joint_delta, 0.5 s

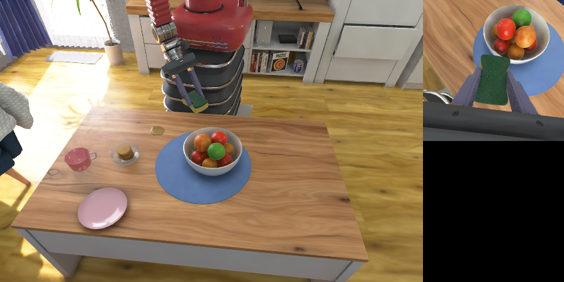R joints 12 50 140 -59 -40 -8, 396 73 168, 30 50 -81, 80 -59 -7, 50. Camera 1217 360 785, -69 -19 -70, -26 96 0

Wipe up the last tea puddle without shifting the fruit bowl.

R658645414487482354498
